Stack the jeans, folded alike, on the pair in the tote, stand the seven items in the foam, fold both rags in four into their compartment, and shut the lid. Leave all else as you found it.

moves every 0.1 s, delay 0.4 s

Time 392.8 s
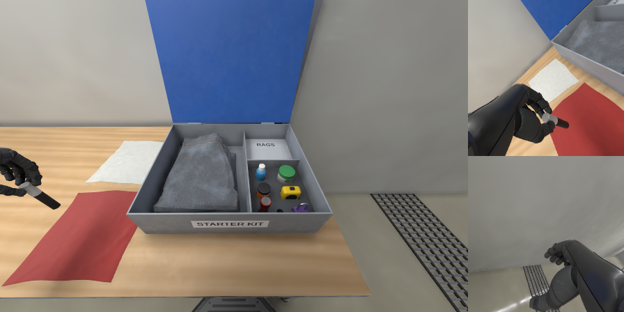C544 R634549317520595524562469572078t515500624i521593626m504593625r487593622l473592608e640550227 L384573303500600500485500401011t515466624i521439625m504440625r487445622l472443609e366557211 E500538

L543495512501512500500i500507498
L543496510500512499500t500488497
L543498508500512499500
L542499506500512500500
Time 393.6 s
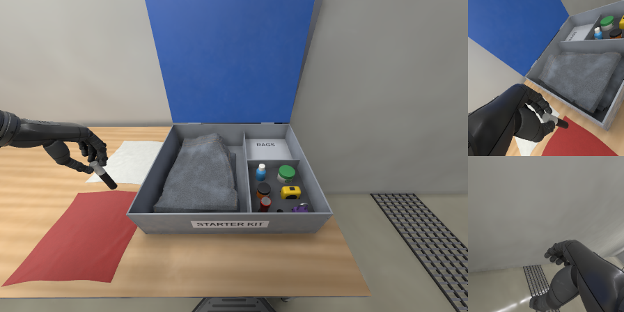C544 R634549317520595524562469572078t515500624i521593626m504593625r487593622l473592608e639550227 L420568314500600500453500412011t516466625i521439625m504440625r487445622l472443609e364551236 E500538

L544500503500512499500
L545500503500512500500
L545500502500512500500e517490537
L545499501500512500500e519489535
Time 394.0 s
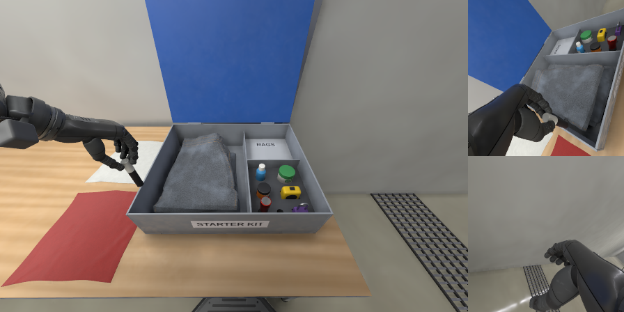C544 R634549317520595524562469572078t515500624i521593626m504593625r487593622l473592608e639550227 L438568316500600500439500421011t516465625i521439625m504440626r487445622l472443609e367547249 E500538

L544499500500511499500e521489533
L545499500500511499500
L544500499501512500500
L545499498501512500500
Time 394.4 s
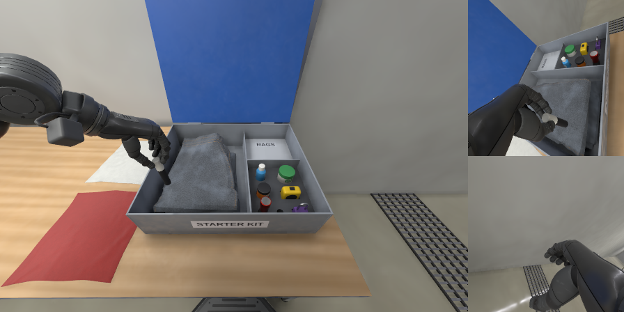C544 R634549317520595524562469572078t515500624i521593626m504593625r487593622l473592608e639550227 L456568317500600500426500433011t516465625i521439625m504440625r487445622l472443609e373543264 E500538

L544499497500512499500
L544499496500512499500e532493529
L544500495500511499500e533491526
L546500493500510500500e537491526
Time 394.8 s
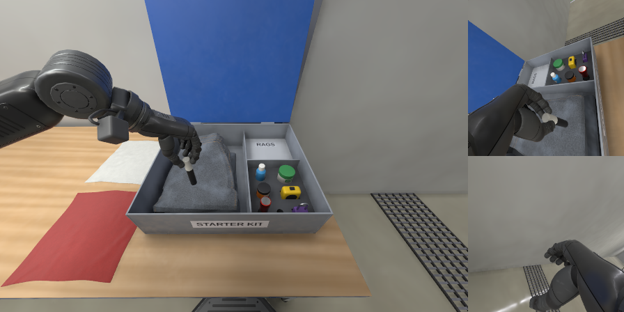C544 R634548317520595524562469572078t515500624i521593626m504593625r487593622l473592608e639550227 L475568316500600500416500446011t516465625i521439625m504440625r487445622l472443609e383539278 E500538

L548501493500510500500
L548502493500510499500
L547503493500510499500
L546503493501510499500
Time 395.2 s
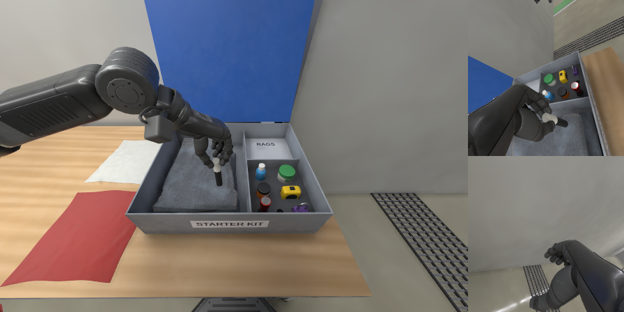C545 R634548317520595524562469572078t515500624i521593626m504593625r487593622l473592608e639550227 L493568315500600500408500460011t516465625i521439625m504440625r487445622l472443609e396536290 E500538

L543504493501510499500e543498515
L540506494500510499500
L534508494500509500500
L529513495500509500500
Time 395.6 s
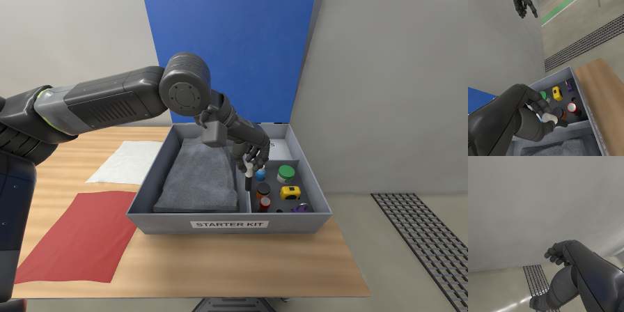C544 R634549317520595524562469572078t515500624i521593626m504593625r487593622l473592608e639550227 L513569312500600499403500474011t516465625i521439625m504440625r487445622l472443609e413535300 E500538

L522526495501507499500
L516537496500505499500
L508539496500503499500e509519504
L502532498
